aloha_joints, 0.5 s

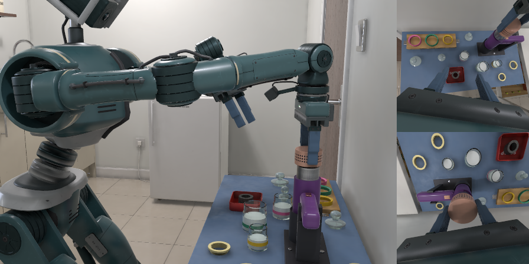R joints 95 10 -86 44 -90 97 -156, 614 -112 202, 0 0 -100, -18 98 0, 56. L joints 84 31 -67 118 -114 98 63, 461 65 244, 49 -14 -86, -28 -96 0, 63. Torso joints 346. Base. Camera 544 -1045 435, -18 96 -20, 98 18 0
[1.458, 0.544, -1.162, 2.065, -1.996, 1.712, 1.102, 0.58, 1.664, 0.178, -1.495, 0.775, -1.570, 1.699, -2.720, 0.51, 0.346, 0.000, 0.000, 0.000]

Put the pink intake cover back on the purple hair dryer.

[1.459, 0.543, -1.164, 2.067, -1.993, 1.718, 1.106, 0.58, 1.664, 0.181, -1.495, 0.780, -1.571, 1.698, -2.717, 0.43, 0.346, 0.000, 0.000, 0.000]
